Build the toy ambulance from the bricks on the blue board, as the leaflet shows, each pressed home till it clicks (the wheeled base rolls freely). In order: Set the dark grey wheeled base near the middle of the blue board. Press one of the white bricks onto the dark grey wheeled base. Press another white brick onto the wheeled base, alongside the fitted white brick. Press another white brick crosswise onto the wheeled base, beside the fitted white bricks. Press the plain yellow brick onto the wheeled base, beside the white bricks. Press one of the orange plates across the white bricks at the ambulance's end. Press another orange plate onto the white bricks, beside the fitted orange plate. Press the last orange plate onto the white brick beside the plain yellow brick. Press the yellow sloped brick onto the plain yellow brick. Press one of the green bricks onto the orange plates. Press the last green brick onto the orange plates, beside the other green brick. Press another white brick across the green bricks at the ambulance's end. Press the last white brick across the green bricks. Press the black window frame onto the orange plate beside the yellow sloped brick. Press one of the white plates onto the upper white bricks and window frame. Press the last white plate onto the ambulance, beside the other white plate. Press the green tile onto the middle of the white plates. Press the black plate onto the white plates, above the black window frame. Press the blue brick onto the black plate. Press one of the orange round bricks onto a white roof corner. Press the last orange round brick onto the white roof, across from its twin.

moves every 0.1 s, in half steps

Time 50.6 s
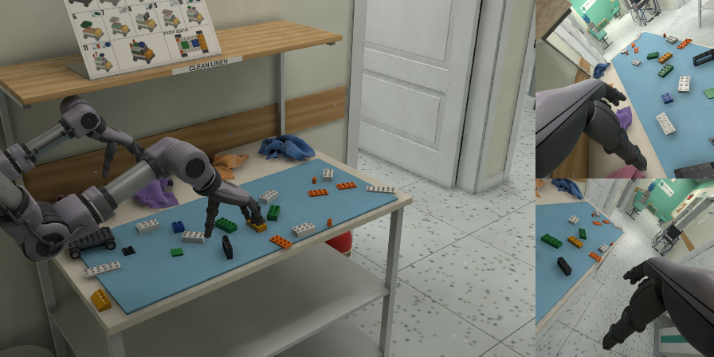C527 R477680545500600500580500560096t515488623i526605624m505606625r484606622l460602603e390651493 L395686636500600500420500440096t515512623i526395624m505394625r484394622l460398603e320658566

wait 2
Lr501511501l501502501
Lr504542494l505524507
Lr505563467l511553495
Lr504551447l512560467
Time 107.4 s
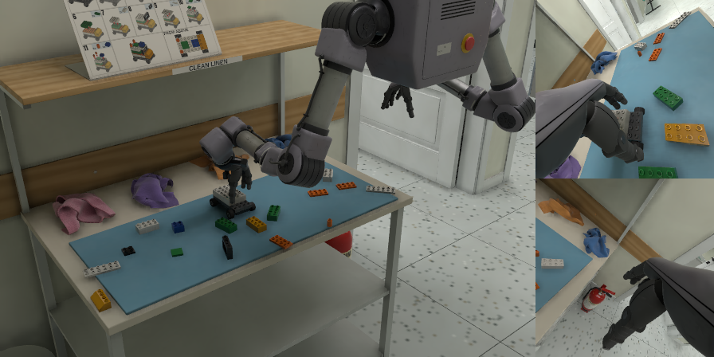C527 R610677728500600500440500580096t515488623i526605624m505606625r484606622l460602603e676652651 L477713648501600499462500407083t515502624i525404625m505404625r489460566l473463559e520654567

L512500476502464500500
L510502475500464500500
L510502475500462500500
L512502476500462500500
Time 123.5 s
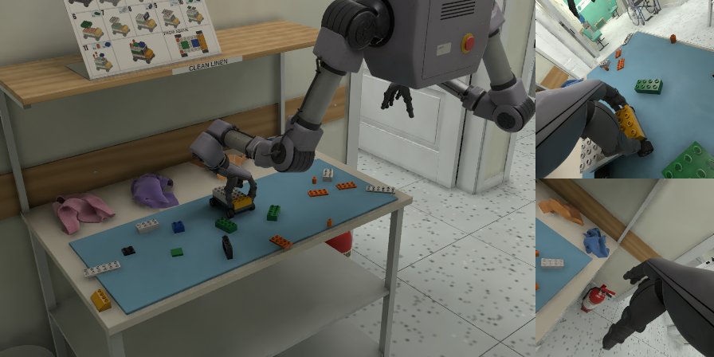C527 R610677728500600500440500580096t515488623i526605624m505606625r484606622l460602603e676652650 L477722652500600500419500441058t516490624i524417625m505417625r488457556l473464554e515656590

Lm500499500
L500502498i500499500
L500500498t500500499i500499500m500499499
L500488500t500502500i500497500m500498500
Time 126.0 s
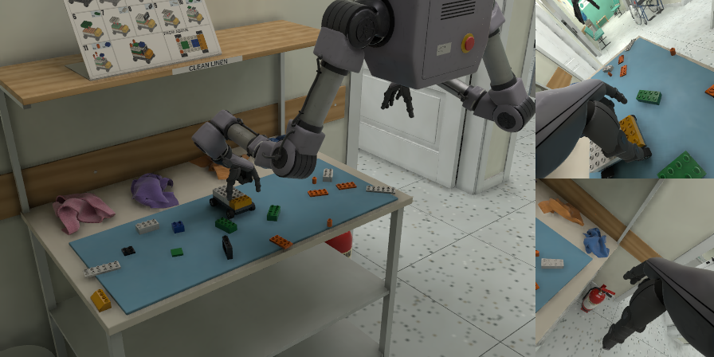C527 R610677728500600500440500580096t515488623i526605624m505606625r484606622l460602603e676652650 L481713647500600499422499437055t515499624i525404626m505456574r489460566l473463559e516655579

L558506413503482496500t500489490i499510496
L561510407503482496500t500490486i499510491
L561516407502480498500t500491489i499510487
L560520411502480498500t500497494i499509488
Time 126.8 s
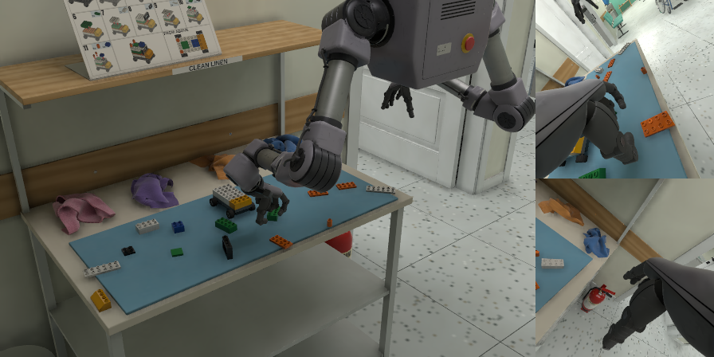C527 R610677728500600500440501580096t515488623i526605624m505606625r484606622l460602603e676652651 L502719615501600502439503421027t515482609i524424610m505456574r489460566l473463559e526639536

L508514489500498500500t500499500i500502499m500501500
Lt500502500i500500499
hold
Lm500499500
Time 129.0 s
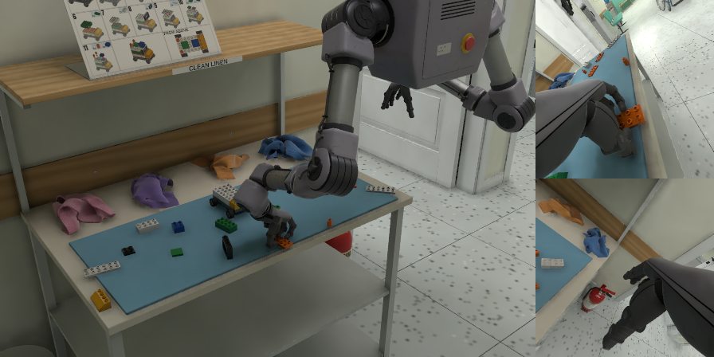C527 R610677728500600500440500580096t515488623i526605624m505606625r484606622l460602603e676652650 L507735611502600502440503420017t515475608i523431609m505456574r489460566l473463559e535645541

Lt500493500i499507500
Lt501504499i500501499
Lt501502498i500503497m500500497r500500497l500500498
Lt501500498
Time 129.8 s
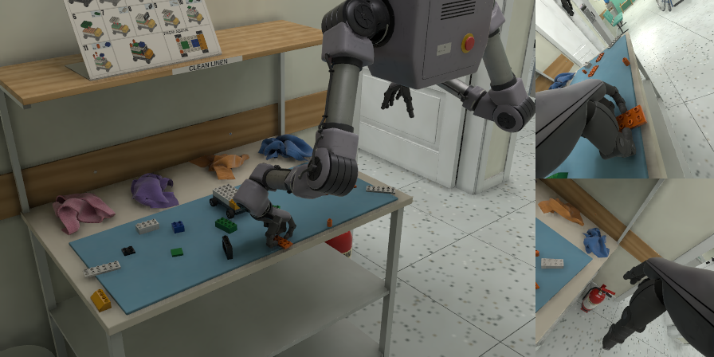C527 R610677728500600500440500580096t515488623i526605624m505606625r484606622l460602603e676652650 L507735611502600502440503420015t515475608i523434609m505456569r489460561l473463556e535645541

L500486502m500500497r500499498l500500498
L495470507500496500500t501496499i500505499m500500497r500499498l500499498
L484454522500486500500
L471446536498476500500t501495499i500506498m500499498r500499498l500499498
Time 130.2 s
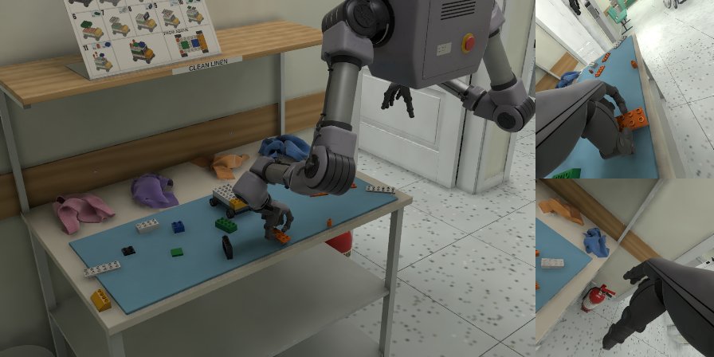C527 R610677728500600500440500580096t515488623i526605624m505606625r484606622l460602603e676652650 L505728613501600502445503417015t515475608i523435610m505456566r488459559l473462554e533643538

L465452547498468498500
L460462552498464498500m500499498r500499498l500499498
L460470556498462498500
L460478556498462498500
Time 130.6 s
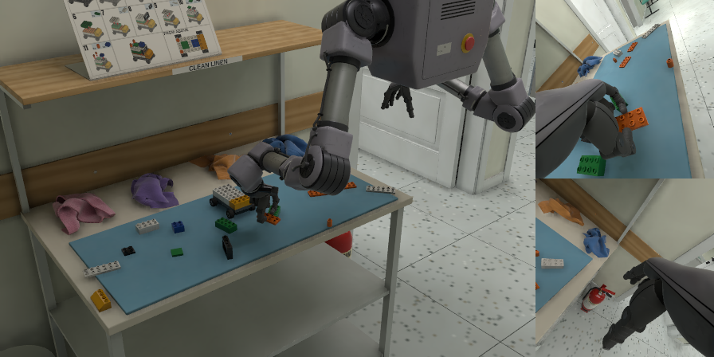C527 R610677728500600500440500580096t515488623i526605624m505606625r484606622l460602603e676652650 L497720624503600501467502405015t515475609i523435610m505455564r488458556l472461551e531644540

L460482556500460498500
L458484553500462498500
L458486553500462498500
L458488555498462498500
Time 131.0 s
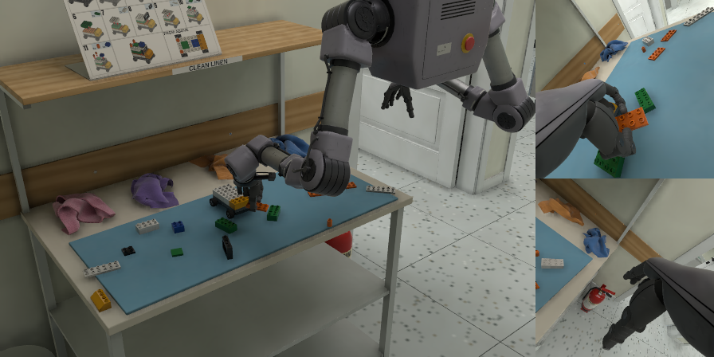C527 R610677728500600500440500580096t515488623i526605624m505606625r484606622l460602603e676652650 L490718634505600502491502400015t515475609i523435610m505455563r488458556l472461551e532649548

L460492554498462498500
L460492554500462500500
L458494553500462500500
L460494554500462498500
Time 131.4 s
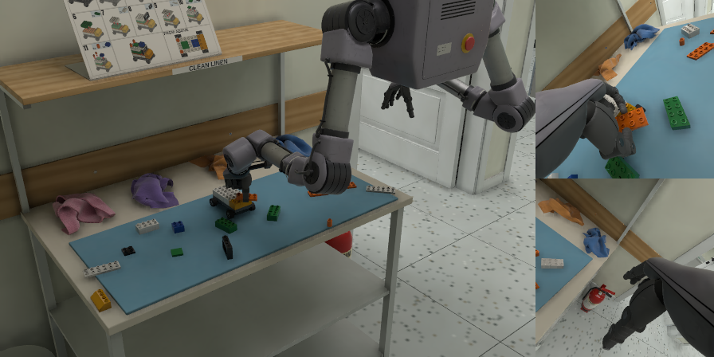C527 R610677728500600500440500580096t515488623i526605624m505606625r484606622l460602603e676652650 L480716646506600503521501402015t515475609i523435610m505455563r488458556l472461551e534655560

L460496554500462498500
L460498554500462498500
L460500554500462500500
L458502553500462500500
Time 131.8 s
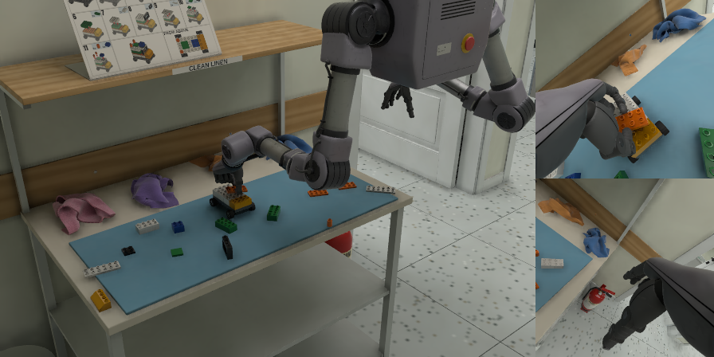C527 R610677728500600500440500580096t515488623i526605624m505606625r484606622l460602603e676652650 L473715656507600505544501410015t515475609i523435610m505455563r488458556l472461551e535660574

L460504552500462498500
L461504550500464498500
L465506547500468500500
L471510539500474500500
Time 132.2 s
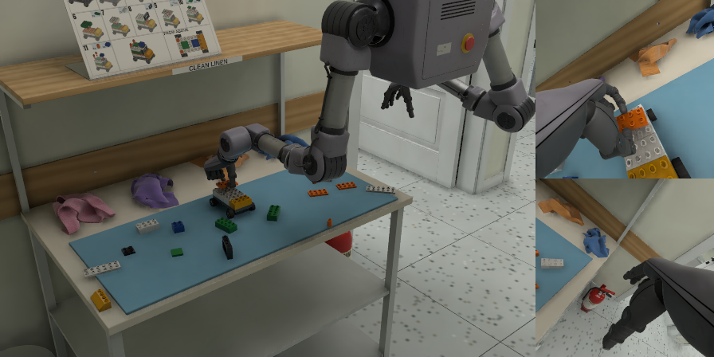C527 R610677728500600500440500580096t515488623i526605624m505606625r484606622l460602603e676652650 L464716668508599507567500426015t515475609i523435610m505455563r488458556l472461551e535661589

L479514527500480500500
L485514516500486502500
L495510507
L500504502
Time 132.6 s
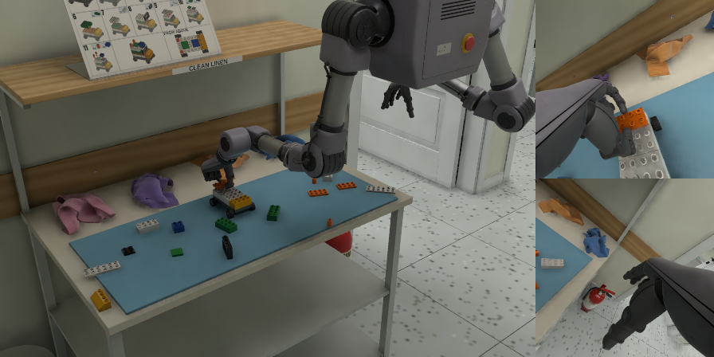C527 R610677728500600500440500580096t515488623i526605624m505606625r484606622l460602603e676652650 L462719671507599508573501431015t515475609i523435610m505455563r488458556l472461551e534661595

L500500500500500500500
hold
L500500500500500498500
L498504500503502492500
L494508497505504485500t500495498m500500499r500499499l500499499
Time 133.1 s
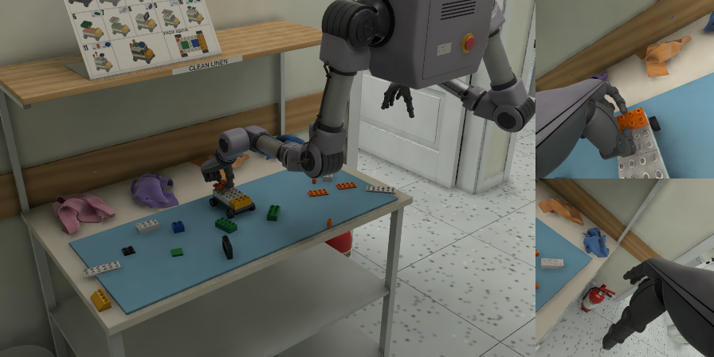C527 R610677728500600500440500580096t515488623i526605624m505606625r484606622l460602603e676652650 L462719671510599509572499431015t515475609i523435610m505455563r488458556l472461551e533661595

L494508497
L496504499501500494500
L502506502
L502506500
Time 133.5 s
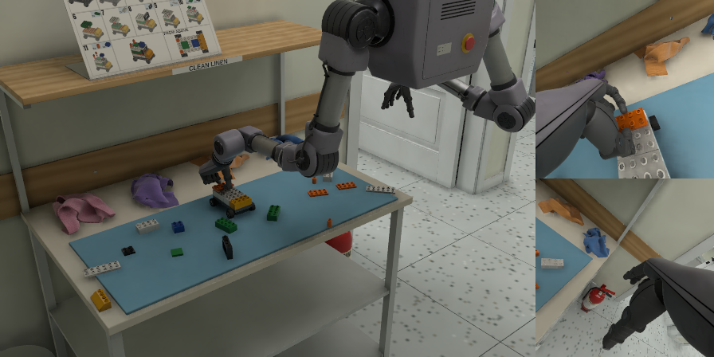C527 R610677728500600500440500580096t515488623i526605624m505606625r484606622l460602603e676652650 L461720671515598510572496430015t515475609i523435610m505455563r488457555l472460550e530660594

L500504500
hold
hold
hold
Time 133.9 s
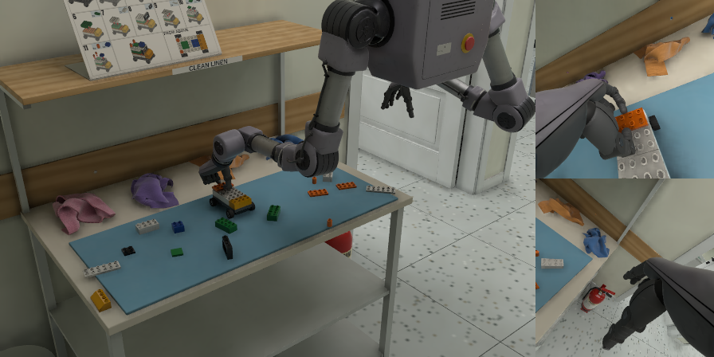C527 R610677728500600500440500580096t515488623i526605624m505606625r484606622l460602603e676652650 L461720671514598510572497430015t515475609i523435610m505455563r488457555l472460550e530660595

L502500498
L502496498
L502496498500498498500
L500498500
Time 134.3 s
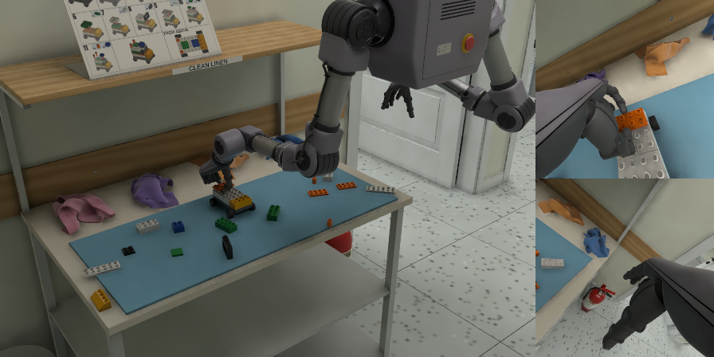C527 R610677728500600500440500580096t515488623i526605624m505606625r484606622l460602603e676652650 L462720671515598510572496431015t515475609i523435610m505455563r488457555l472460550e531660594

L500502500502498498500
hold
L500504500
L500506500
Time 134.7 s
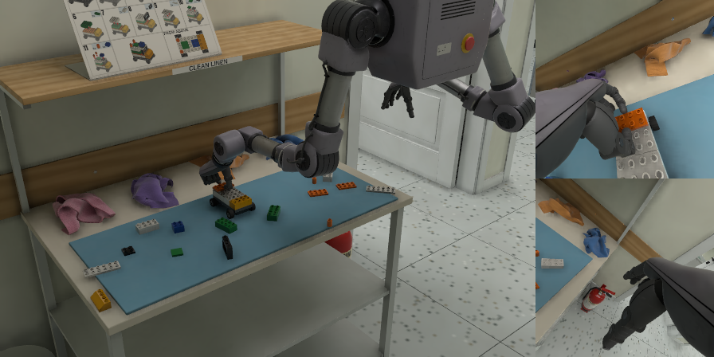C527 R610677728500600500440500580096t515488623i526605624m505606625r484606622l460602603e676652650 L462720671516598511573496431015t515475609i523435610m505455562r488457555l472460550e530660594

hold
hold
hold
L500504498
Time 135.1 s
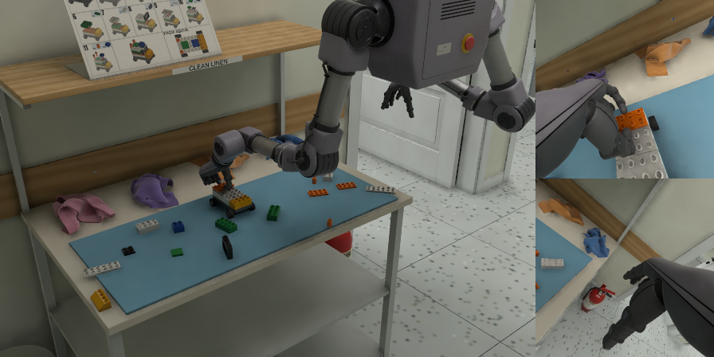C527 R610677728500600500440500580096t515488623i526605624m505606625r484606622l460602603e676652650 L462721671515598511573497431015t515475609i523435610m505455563r488457555l472460550e530660594

hold
L500506498
L500508498
L500508498
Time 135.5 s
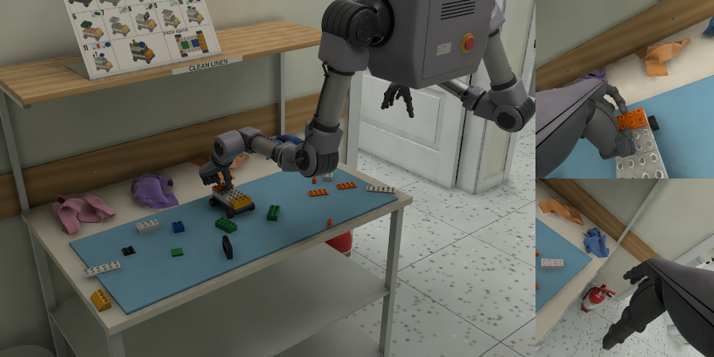C527 R610677728500600500440500580096t515488623i526605624m505606625r484606622l460602603e676652650 L461721671515598512573497431015t515475608i523435609m505455562r488457555l472460550e530660594

hold
hold
L500504498
L498500500
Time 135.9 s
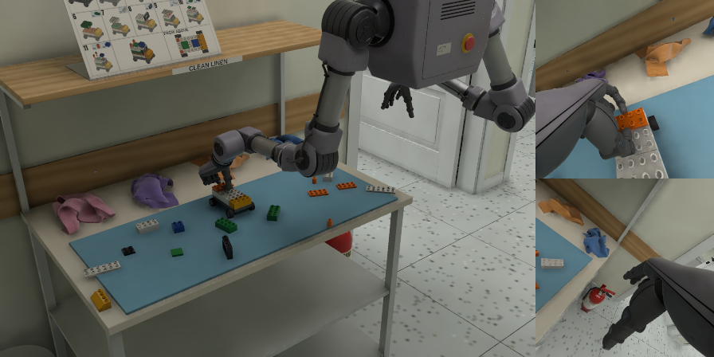C527 R610677728500600500440500580096t515488623i526605624m505606625r484606622l460602603e676652650 L461721671515598511573497431015t515475608i523435609m505455562r488457555l472460550e530660594

L498496500
L498494500
L500494498
L500498498500500498500
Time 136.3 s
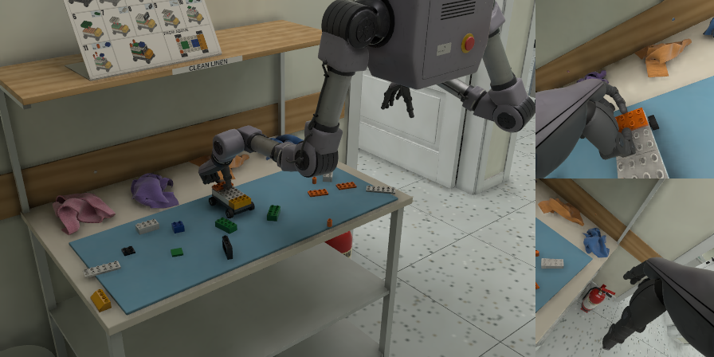C527 R610677728500600500440500580096t515488623i526605624m505606625r484606622l460602603e676652650 L461720671515598511573496431015t515475609i523435610m505455562r488457555l472460550e530660594

L500502498
hold
L500502500
L500502500
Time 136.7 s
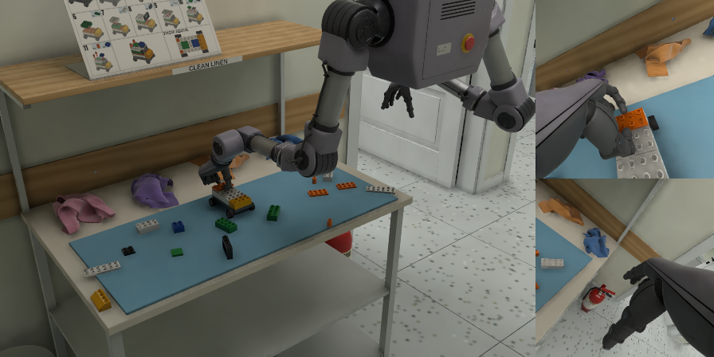C527 R610677728500600500440500580096t515488623i526605624m505606625r484606622l460602603e676652650 L461721671516598511573496431015t515475609i523435610m505455562r488457555l472460550e530660594

L500504500
L500504500
hold
hold
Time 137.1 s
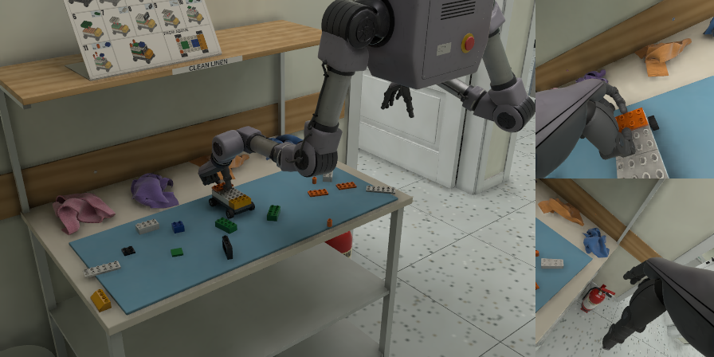C527 R610677728500600500440500580096t515488623i526605624m505606625r484606622l460602603e676652650 L461721671516598512573496431015t515475608i523435610m505455562r488457555l472460550e530660594

L500506498502500498500
L500506498504500499500
L501508496504500501500
hold
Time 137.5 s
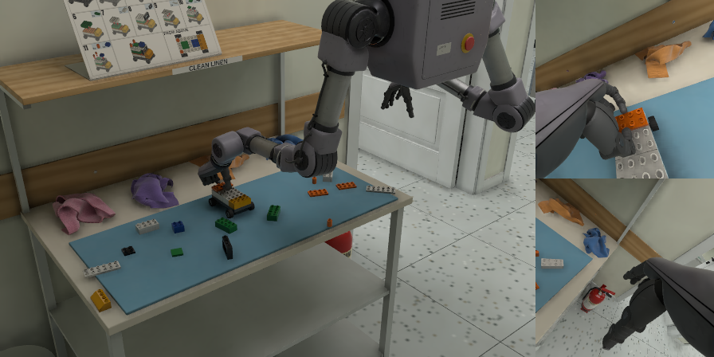C527 R610677728500600500440500580096t515488623i526605624m505606625r484606622l460602603e676652650 L461721671516598514573498431015t515475608i523434610m505455562r488457555l472460550e529660594

L501510496
hold
hold
L503508494
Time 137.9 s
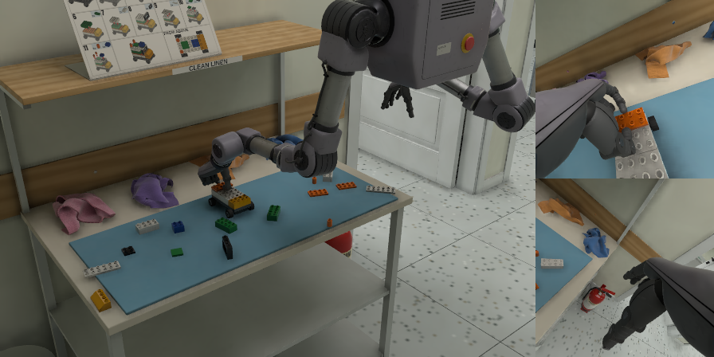C527 R610677728500600500440500580096t515488623i526605624m505606625r484606622l460602603e676652650 L461721671516598514573498431015t515475608i523434609m505455562r488457555l472460550e529660593

Lt500497499i500505498
L500504498t500499500i500502500
L498500500t500501500i500499500
L498500500500500500500
